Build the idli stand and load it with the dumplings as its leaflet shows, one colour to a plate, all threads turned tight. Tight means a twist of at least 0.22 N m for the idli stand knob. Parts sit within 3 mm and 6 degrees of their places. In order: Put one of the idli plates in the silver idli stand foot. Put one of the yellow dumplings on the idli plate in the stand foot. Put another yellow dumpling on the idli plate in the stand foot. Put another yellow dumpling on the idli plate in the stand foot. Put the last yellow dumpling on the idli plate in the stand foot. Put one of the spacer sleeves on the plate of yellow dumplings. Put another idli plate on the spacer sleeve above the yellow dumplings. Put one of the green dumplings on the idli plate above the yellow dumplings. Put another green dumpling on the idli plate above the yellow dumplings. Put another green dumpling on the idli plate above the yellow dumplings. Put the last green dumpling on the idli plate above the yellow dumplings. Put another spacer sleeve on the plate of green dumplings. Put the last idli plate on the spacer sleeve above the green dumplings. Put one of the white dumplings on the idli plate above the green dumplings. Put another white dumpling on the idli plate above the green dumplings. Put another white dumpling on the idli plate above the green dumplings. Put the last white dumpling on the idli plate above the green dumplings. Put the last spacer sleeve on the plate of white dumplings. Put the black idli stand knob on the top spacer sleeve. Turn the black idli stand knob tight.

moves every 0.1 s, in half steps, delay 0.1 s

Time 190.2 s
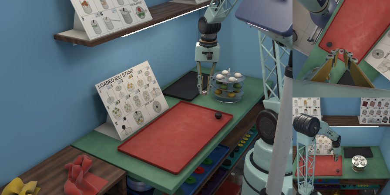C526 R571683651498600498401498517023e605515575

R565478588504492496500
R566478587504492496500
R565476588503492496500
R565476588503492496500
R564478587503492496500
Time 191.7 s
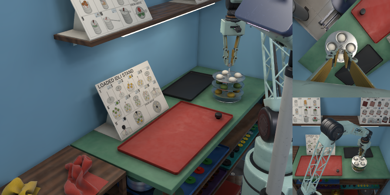C526 R616668711500600499400499495023e621527609

hold
hold
R500510500
R500520500
R500528500
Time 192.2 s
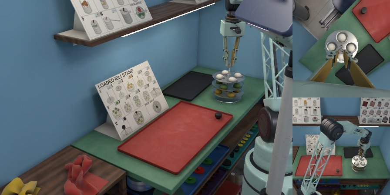C526 R616670711500600500400500495023e621527609

R500530500
R500534500
R500536500
R500526500
R500514500
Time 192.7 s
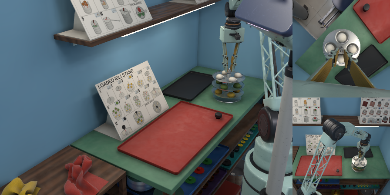C526 R616679711500600499400500495023e620529613

hold
hold
R500502500500500500529
hold
hold
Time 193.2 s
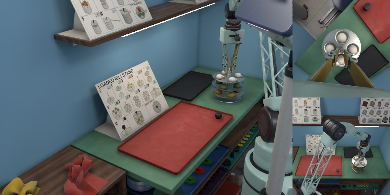C526 R616680711500600500400500495028e620530613

hold
hold
hold
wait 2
R499482489501498502500
R497466477501494502500
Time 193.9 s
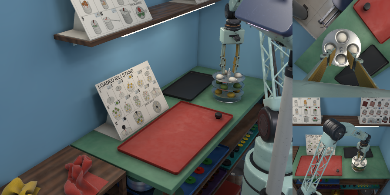C526 R616680711500600500400500495052e620530613

R494468445500486500500
R489486420500480500500
R485504403500476500500
R479514401497474499500
R471530407497476499500
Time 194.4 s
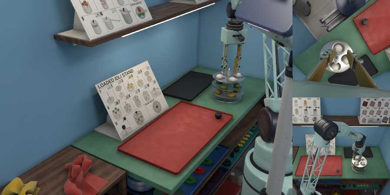C526 R613676692500600501402500479052e620522598

R467538412497476499500
R462546416496476500500
R460550421496478502500
R460552421496478502500
R459552422496478502500
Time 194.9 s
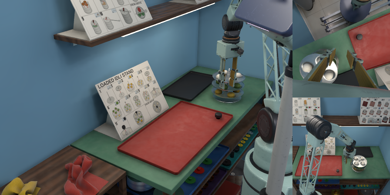C526 R604688670500600501409501458052e616518588

R458554425496478502500
R460554424496480502500
R460552426497480504500
R461552432499480503500
R470546446499484503500
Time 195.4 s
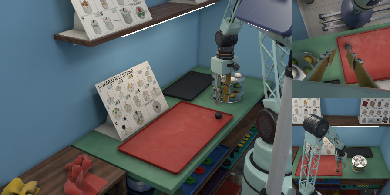C526 R593702650501600501419501441052e610518587

R479536463496490502500
R491522482
R497512495
R500504500499500503500
hold
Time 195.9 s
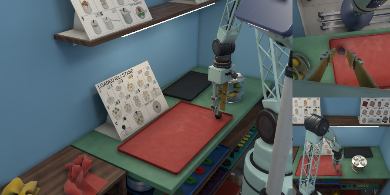C526 R589709643501600500423501436052e605520591

hold
hold
R500512500
R500526500
R498534501
